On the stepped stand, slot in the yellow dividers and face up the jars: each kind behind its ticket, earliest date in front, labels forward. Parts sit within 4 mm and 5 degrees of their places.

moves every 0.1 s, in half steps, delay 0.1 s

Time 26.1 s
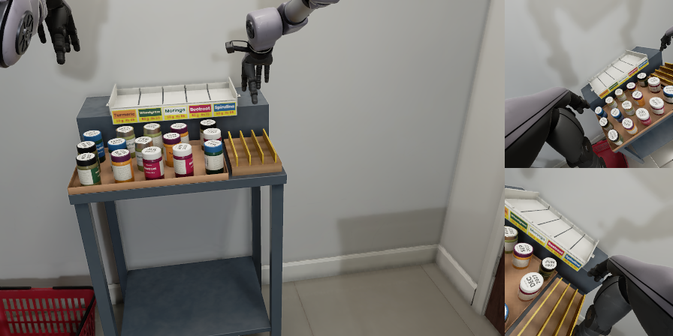C527 R498595551500600500483500599096t515488623i526605624m505606625r484606622l460602603e541504468 L402551489500600500517500401096t515512623i526395624m505394625r484394622l460398603e422520388

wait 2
Lr501511501l500502501
Lr504542494l505524507
Lr505563467l511553495
Lr503550447l512560467
Lr501521458l507537454
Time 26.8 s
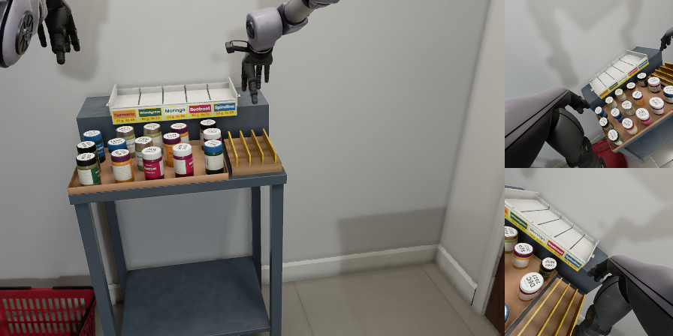C527 R498595551500600500483500599096t515488623i526605624m505606625r484606622l460602603e541504468 L402551489500600500517500401096t515512623i526395624m505394625r488438613l466426609e422520388

Lr500503480l501510466
Lr500501493l499498485
Lr500500495l500499494
B500502497
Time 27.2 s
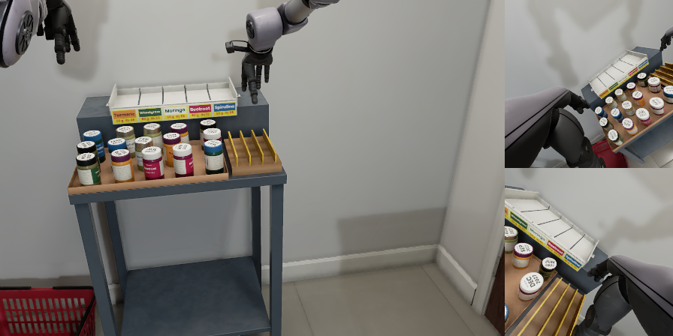C527 R498595551500600500483500599096t515488623i526605624m505606625r484606622l460602603e541504468 L402551489500600500517500401096t515512623i526395624m505394625r489460570l473462563e422520388

B499506489
B499511477
B499517464
B499523452
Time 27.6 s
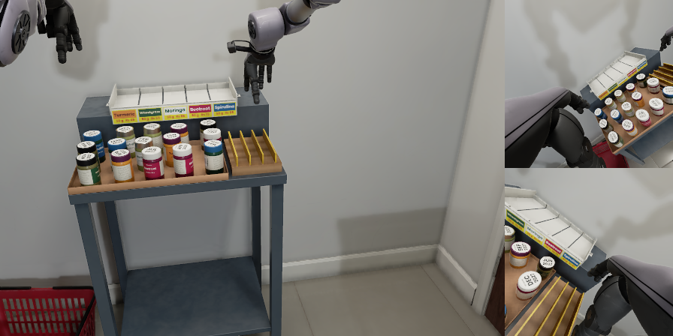C527 R501595550500600500486500599096t515488623i526605624m505606625r484606622l460602603e541504466 L403551492500600500514500401096t515512623i526395624m505394625r489460567l473462560e419520390

B498529443
B498532436
B498536428
B499538423
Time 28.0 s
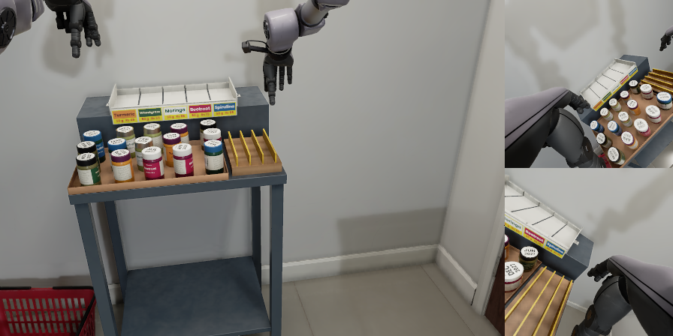C527 R514595548500600500502500600096t515488623i526605624m505606625r484606622l460602603e541504458 L408551505500600500499500400096t515512623i526395624m505394625r489460566l473462560e409520401

B499540420
B499541417
B498541418
B498540420
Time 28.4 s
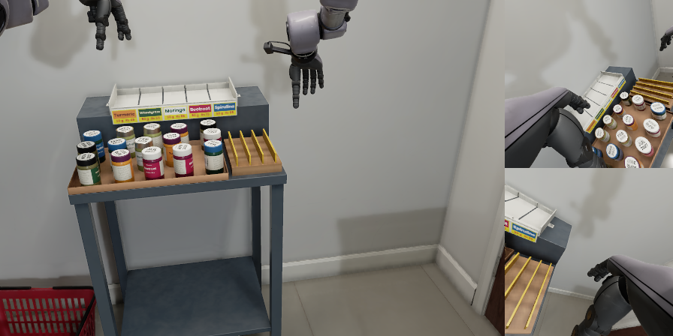C527 R532595540500600500524500597096t515488623i526605624m505606625r484606622l460602603e538504447 L420551522500600500476500403096t515512623i526395624m505394625r489460566l473462560e397520421

B499539422
B499535428
B499532435
B498527445
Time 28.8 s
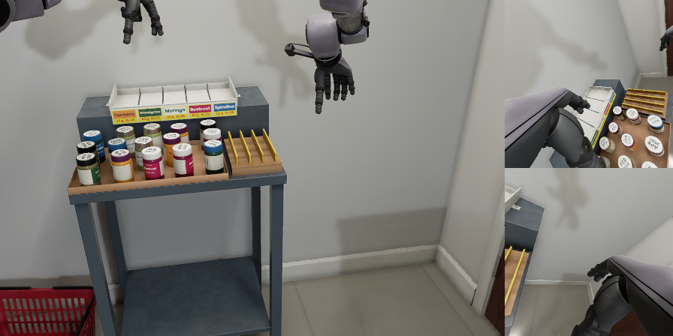C527 R548595528500600500545500589096t515488623i526605624m505606625r484606622l460602603e533504436 L434551536500600500455500411096t515512623i526395624m505394625r489460566l473462560e390520443

B498523453
B499517464
B499511478
B499506489
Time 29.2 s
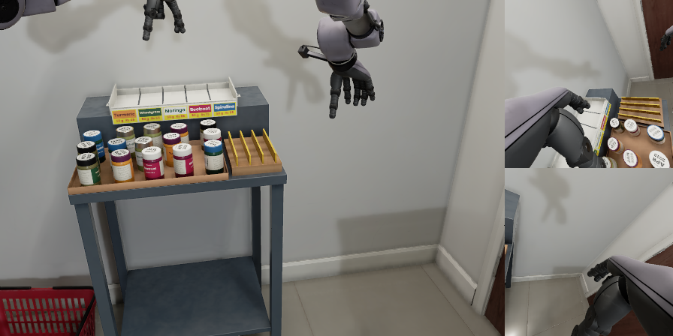C527 R556595519500600500557500582096t515488623i526605624m505606625r484606622l460602603e529504430 L445551543500600500443500418096t515512623i526395624m505394625r489460566l473462560e388520457

hold
hold
hold
hold
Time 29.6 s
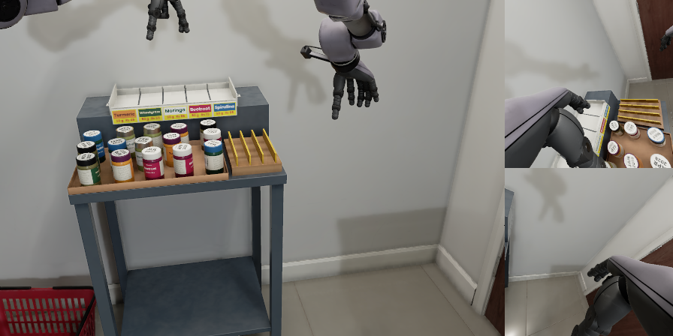C527 R557595518500600500559500581096t515488623i526605624m505606625r484606622l460602603e528504429 L446551544500600500441500419096t515512623i526395624m505394625r489460566l473462560e387520458

hold
R500504500e500504500 L500504500
R500514500e500514500 L500514500e500514500
R500528500e500528500 L500528500e500528500
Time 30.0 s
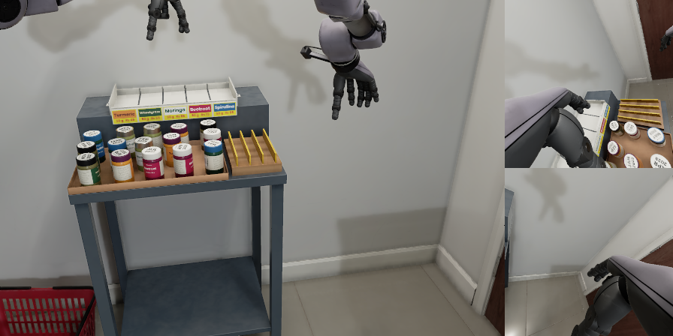C527 R557595518500600500559500581096t515488623i526605624m505606625r484606622l460602603e528504429 L446552544500600500441500419096t515512623i526395624m505394625r489460566l473462560e387520458

R500540500e500538500 L500540500e500540500
R500550500e506534508 L500548500e502546498
R500556500e517522519 L500554500e502546496
R502550500e511526516 L500550500e502544498
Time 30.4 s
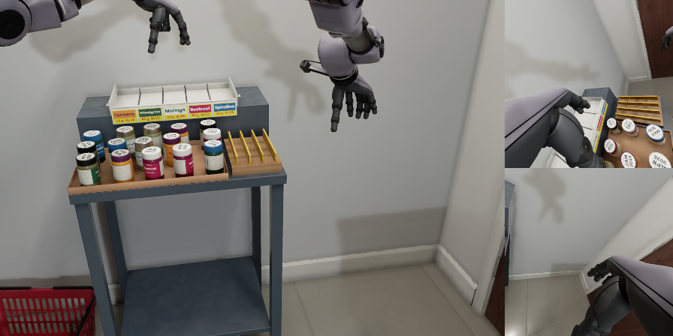C527 R557604518500600500559500581096t515488623i526605624m505606625r484606622l460602603e529510430 L446561544500600500441500419096t515512623i526395624m505394625r489460566l473462560e387527458

R502544502e504538504 L500546500e500544500
R500542500e498548498 L500542500e500544500
R500544500e500542502 L500544500e500544500
R500544500e504534506 L500544500e500542500
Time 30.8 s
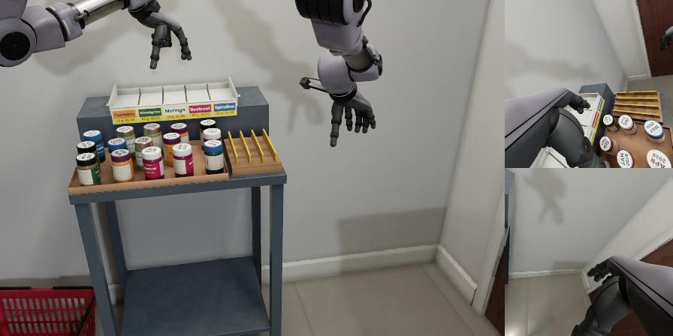C527 R557614518500600500559500581096t515488623i526605624m505606625r484606622l460602603e530517432 L446570544500600500441500419096t515512623i526395624m505394625r489460566l473462560e387536458

R500540502e500542500 L500542500e500542500
R500542500e498546498 L500542500e500544500
R498544500e500544500 L500542500e500544500
R500542500e500544500 L500542500e500542500
